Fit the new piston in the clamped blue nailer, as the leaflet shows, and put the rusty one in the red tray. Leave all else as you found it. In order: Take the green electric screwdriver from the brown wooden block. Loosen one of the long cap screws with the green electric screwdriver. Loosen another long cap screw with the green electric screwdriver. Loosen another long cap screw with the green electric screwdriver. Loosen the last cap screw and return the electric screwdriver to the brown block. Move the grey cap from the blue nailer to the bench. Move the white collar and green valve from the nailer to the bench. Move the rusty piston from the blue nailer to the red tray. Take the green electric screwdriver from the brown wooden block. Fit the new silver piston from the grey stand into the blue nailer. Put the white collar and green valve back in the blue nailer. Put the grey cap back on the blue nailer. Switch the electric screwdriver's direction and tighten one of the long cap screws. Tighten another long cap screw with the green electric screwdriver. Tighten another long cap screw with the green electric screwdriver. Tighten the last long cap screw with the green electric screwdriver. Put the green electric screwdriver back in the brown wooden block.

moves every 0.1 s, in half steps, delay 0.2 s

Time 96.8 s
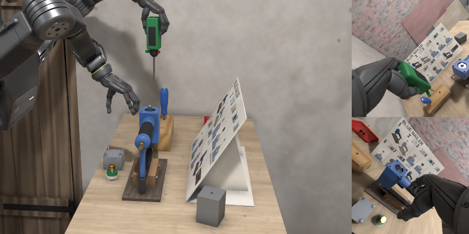C520 R458613570501600496600499494064t513501605i518578606m503577605r489578602l477578591e428531508 L481559633499600496403500524036t513483604i518435606m503434605r490441602l477439592e406543688

R468644475
R471638479506500500500e554592525
R479612485
R485578492
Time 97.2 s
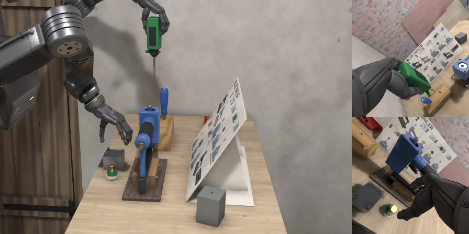C520 R454636567500600499600500494064t513501605i518578606m503577605r489578602l477578591e437544511 L481559633499600496403500524036t513483604i518435606m503434605r490441602l477439592e406543688

R493544496
hold
hold
hold
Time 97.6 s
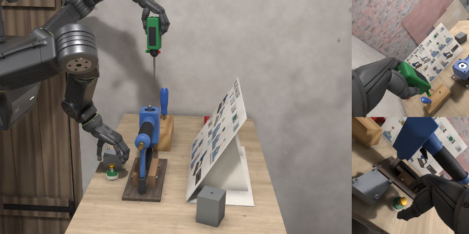C520 R452646566500600500600500494064t513501605i518578606m503577605r489578602l477578591e440551513 L481559633499600496403500524036t513483604i518435606m503434605r490441602l477439592e406543688

hold
R498498499
hold
hold
R498498501
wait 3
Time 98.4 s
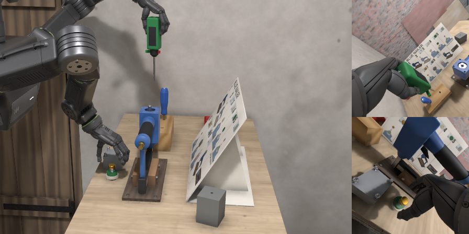C520 R452646566500600500600500494064t513501605i518578606m503577605r489578602l477578591e440551513 L481559633499600496403500524036t513483604i518435606m503434605r490441602l477439592e406543688

hold
R497512497t500503500i499497500m500495500r500495500l500495501
R497526497l500495501e512534497
R497540497t500503500i500497500m500495500r500495500l500495501e516556491
R497546497t500503500i500497500m500495500r500495500l500498499e517562493
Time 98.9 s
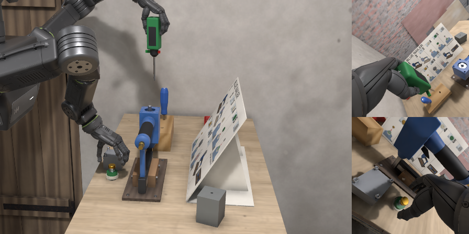C520 R452648566500600500600500494059t513503605i517576606m503574605r489575602l477572592e441553513 L481559633499600496403500524036t513483604i518435606m503434605r490441602l477439592e406543688

R498546499t500503500i500497500m500495500r500495500
R498542499t499503500i500497500m500495500r500495500
R496534499t499503500i500497500m500495500r500495500l499498499
R498524499t500503500i500497500m500495500r500495500l500495500
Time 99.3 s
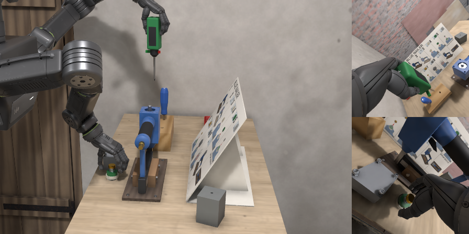C520 R452655566500600500600500494051t513506605i517572606m503568605r489569602l477570592e443561513 L481559633499600496403500524036t513483604i518435606m503434605r490441602l477439592e406543688

R498514499t500503500i500496500m500495500r500495500l500495500
Rt500503500m500495500r500495500l500494500
Rt500504500i500496500m500495500r500495500l500495500
Rt500504500i500495500m500495500r500495500l500495500
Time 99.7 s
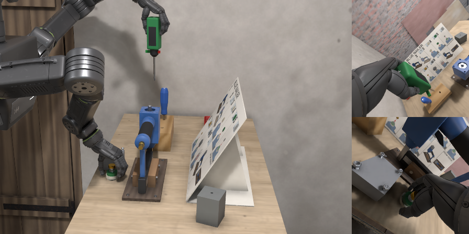C520 R452658566500600500600500494043t513509605i517568606m503562605r489563602l477564592e444564513 L481559633499600496403500524036t513483604i518435606m503434605r490441602l477439592e406543688

Rt500505500i500495500m500495500r500495500l500495500
Rt500505500i500494500m500499500r500495500l500495500
Rt500500499i500494500r500495500l500495500
Ri500493500r500495500l500495500
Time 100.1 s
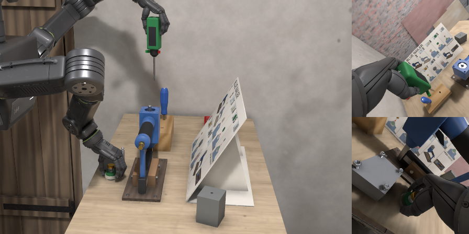C520 R452658566500600500600500494036t513512605i517563606m503559606r489557602l477558592e444564513 L481559633499600496403500524036t513483604i518435606m503434605r490441602l477439592e406543688

Ri500493500r500495500l500495500
Rt500503500i500498499r500499500l500499500
Rt501512499i500497498m500498499
Rt501518498i500495498m500496499r500501500
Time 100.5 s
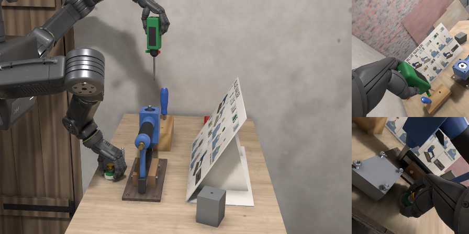C520 R452658566500600500600500494035t512510604i518557606m503559605r489552602l477552592e444564513 L481559633499600496403500524036t513483604i518435606m503434605r490441602l477439592e406543688

Rt501519497i500491498m500495499
Rm500494498
Rt501514498r500499500l500499500
Rt501513498
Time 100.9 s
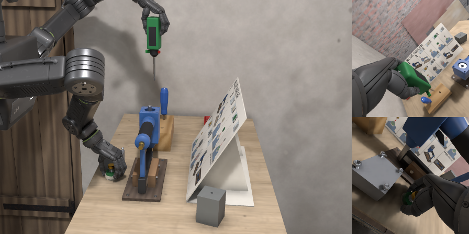C520 R452658566500600500600500494031t513515604i518559606m503559606r489553602l477554592e444564513 L481559633499600496403500524036t513483604i518435606m503434605r490441602l477439592e406543688

hold
hold
R497490497
R498478499
R498450499e489458491
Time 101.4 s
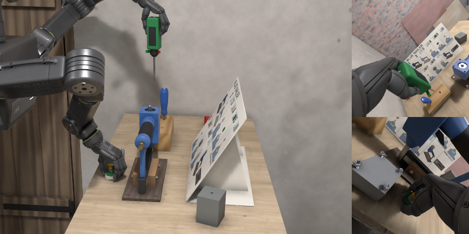C520 R452658566500600500600500494031t513514605i518558606m503559605r489552602l477553592e444564513 L481559633499600496403500524036t513483604i518435606m503434605r490441602l477439592e406543688

R499420498e481434482
R502390501e469412479
R505370505t501515498i499491498e460400474
R513362511t501517497i499490498
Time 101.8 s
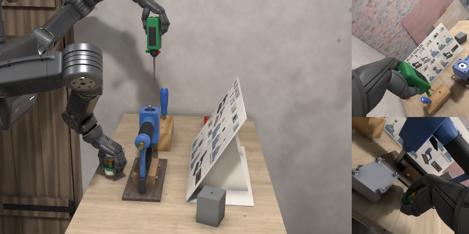C520 R452650566500600500600500494031t513514605i518558606m503559605r489552602l477553592e442556511 L481559633499600496403500524036t513483604i518435606m503434605r490441602l477439592e406543688

R521358515t502519496i499489497m501493498
R524358520498500501500
R527358522t502519496e448420483
R529358523m500493498e437412498
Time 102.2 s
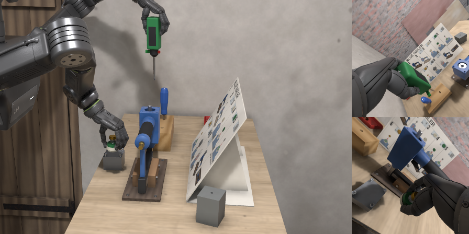C520 R455629568500600500600500494031t513514605i518558606m503559605r489552602l477553592e434541506 L481559633499600496403500524036t513483604i518435606m503434605r490441602l477439592e406543688

R532362526e441422504
R550384540e464448520
R571412555e495482541
R594448570e521510563
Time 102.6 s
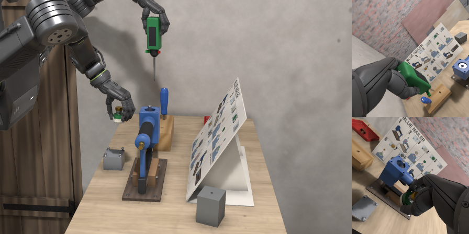C520 R460607572500600499600500493031t513514605i518558606m503559605r489552602l477553592e426529506 L481559633499600496403500524036t513483604i518435606m503434605r490441602l477439592e406543688

R602478576e537532575
R586518566e547552566
R563550547501502498500
R534556526
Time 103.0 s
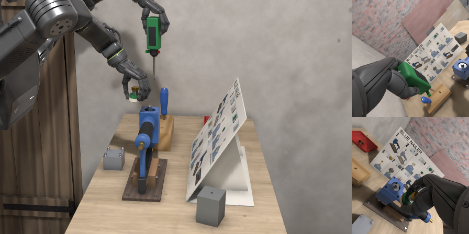C520 R474599583499600499600501494031t513514605i518558606m503559605r489552602l477553592e430532516 L481559633499600496403500524036t513483604i518435606m503434605r490441602l477439592e406543688

R515544508
hold
hold
R498504499
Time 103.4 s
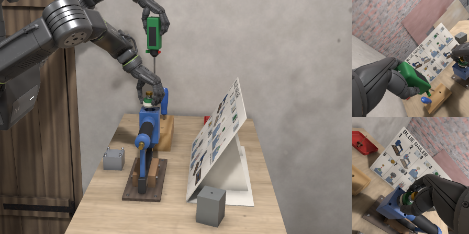C520 R480607587499600499600500493031t513514605i518558606m503559605r489552602l477553592e434537520 L481559633499600496403500524036t513483604i518435606m503434605r490441602l477439592e406543688

hold
hold
hold
hold
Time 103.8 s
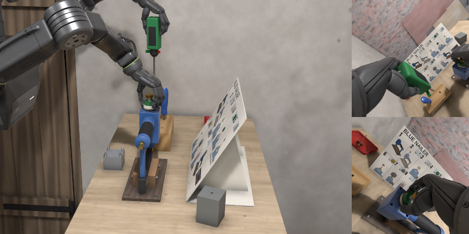C520 R481608587500600499600500493031t513514605i518558606m503559605r489552602l477553592e434538521 L481559633499600496403500524036t513483604i518435606m503434605r490441602l477439592e406543688

hold
R498498499496500499500t500519496
R500496500485500500500
R501500502480500501500
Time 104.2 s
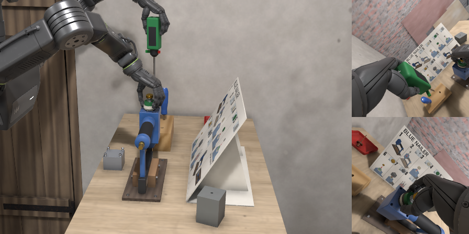C520 R481608587500600499600500493031t513514605i518558606m503559605r489552602l477553592e434538521 L481559633499600496403500524036t513483604i518435606m503434605r490441602l477439592e406543688

R501504502
R499506502
R496506501
R494502502e507512502
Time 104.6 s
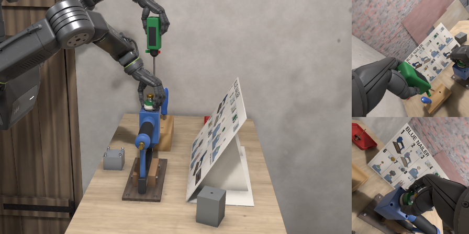C520 R481608588499600490600500493031t512514605i518558606m503559605r489552602l477553592e434538525 L481559633499600496403500524036t513483604i518435606m503434605r490441602l477439592e406543688

R494502502
R495500504502500499500
R496500501506500498500
R498500499510500499500
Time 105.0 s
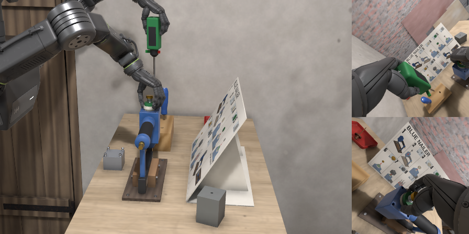C520 R481609588499600490600500493031t512514605i518558606m503559605r489552602l477553592e435539525 L481559633499600496403500524036t513483604i518435606m503434605r490441602l477439592e406543688

R497500497514500498500
R498500494516498500500
R498502492514500498500t503519496
hold
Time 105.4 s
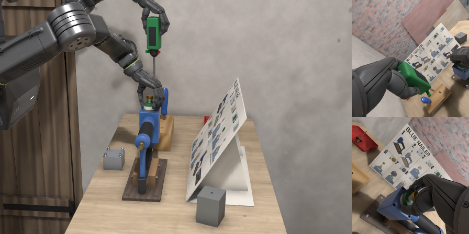C520 R481609588500600496600500493031t512514605i518558606m503559605r489552602l477553592e435540522 L481559633499600496403500524036t513483604i518435606m503434605r490441602l477439592e406543688

R496502495
R496502495502500499500
Lt503462484i498524494m500516495r502502500
hold
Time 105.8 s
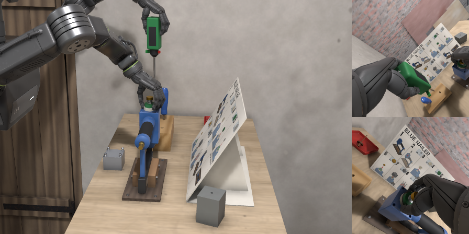C520 R481610588500600500600500493031t513514605i518558606m503559605r489552602l477553592e436540520 L481559633499600496403500524036t513483604i518435606m503434605r490441602l477439592e406543688

hold
Rt500510499i500494499m500497499
Rt499500500i500500501m500500501
Rt500499500i500501500m500501500r500501500l500501500
Rt500499500i500502500m500502500r500502500l500502500
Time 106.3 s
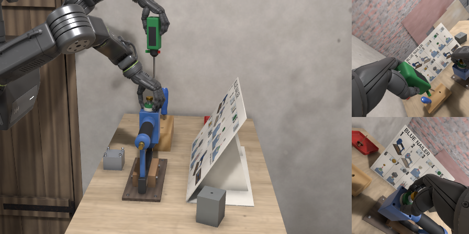C520 R481610588501600500600500493032t513514605i518558606m503559605r489552602l477553592e436540520 L481559633499600496403500524036t513483604i516435606m503434605r490441602l477439592e406543688

Rt500498499i500503499m500503499r500503500l500503500
Rt500498500i500503500m500503500r500504500l500504500
Rt500493500i500512500m500509500r500510500l500511500
Rt500487499i499519499m500514500r500521500l500518500
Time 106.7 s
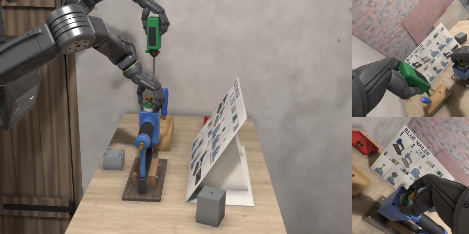C520 R481610588501600500600499493036t513511604i518560605m503561605r489554602l477555592e436540520 L481559633499600496403500524036t513483604i516435606m503434605r490441602l477439592e406543688

Rt500484500i499527498m500521500r500520501l500520499
Rt500485499i499520498m500525498r500519501l500518496
Rt500489498i500511499m500517499r500518499l501512495
Rt500495499m500507500l500510495
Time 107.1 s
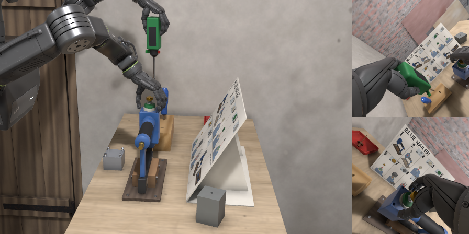C520 R481610588500600500600500493071t513497605i517583605m503579606r489574603l476576591e436540520 L481559633499600496403500524036t513483604i516435606m503434605r490441602l477439592e406543688

hold
R498498499
hold
hold
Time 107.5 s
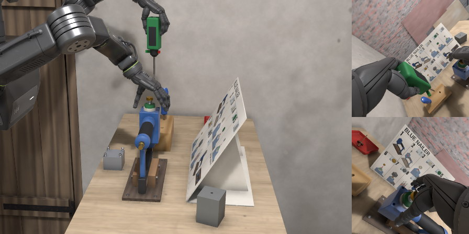C520 R481610588500600500600500493080t513489603i517589604m503590605r489589602l476587586e436540520 L481559633499600496403500524036t513483604i516435606m503434605r490441602l477439592e406543688

R498494499
R498486499
R498466499
R497444497
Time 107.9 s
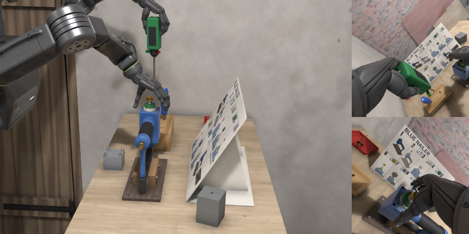C520 R481609588500600500600500493080t513490603i517589604m503590605r489590602l476588586e436540520 L481559633499600496403500524036t513483604i516435606m503434605r490441602l477439592e406543688

R484426496e479466491
R462416496e466452491
R429428497e451432495
R397452495e447432496
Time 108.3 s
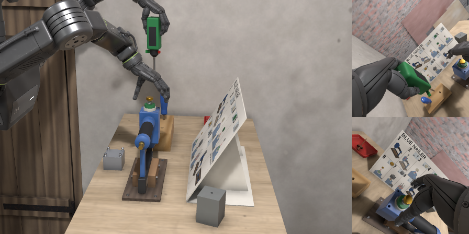C520 R479600588501600501600499493080t513490603i517589604m503590605r489590602l476588586e433535518 L481559633499600496403500524036t513483604i516435606m503434605r490441602l477439592e406543688

R380484493e451444497
R376514493e465462501 Lt502462484i501524494r500501500
R394550492499500502500e485484512
R424586494e507506527
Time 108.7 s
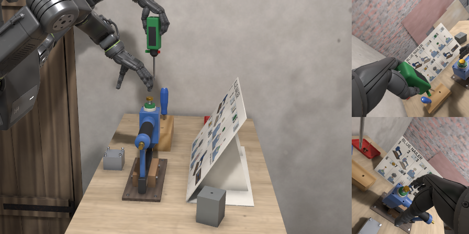C520 R463595587501600501600499493080t513490603i517589604m503590605r489590602l476588586e425526518 L480559633499600496403500524036t513483604i517435606m503434605r490441602l477439592e406543688

R453614496e527528538
R472630497e541548545
R481634497e561580535
R482636497e578614520
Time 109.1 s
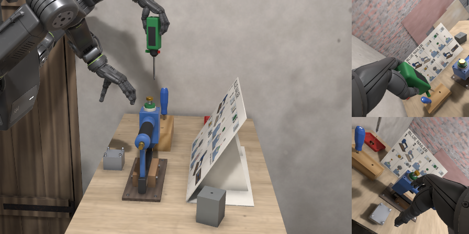C520 R454610587500600500600500493080t513490603i517589604m503590605r489590602l476588586e427528523 L481559633499600496403500524036t511483604i518435606m503434605r490441602l477439592e406543688

R482634497e583644508
R482634497e577658500
R485616498e555638504
R489588499e535606501
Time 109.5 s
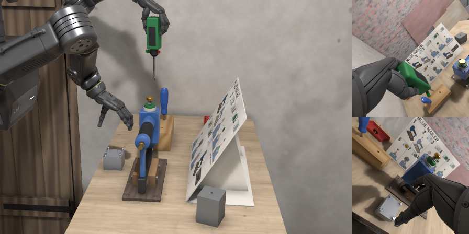C520 R452632587500600500600500493080t513490603i517589604m503590605r489590602l476588586e439547525 L481559633499600496403500524036t511483604i518435606m503434605r490441602l477439592e406543688

R491554498e519568501
Lt505462484r501502499
hold
R498504499
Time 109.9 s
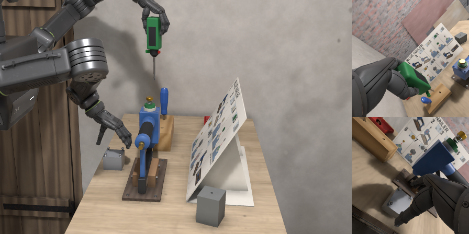C520 R450643587500600500600500493080t513490603i517589604m503590605r489590602l476588586e444561525 L481559633499600496403500524036t511483604i518435606m503434605r490441602l477439592e406543688

hold
hold
hold
hold
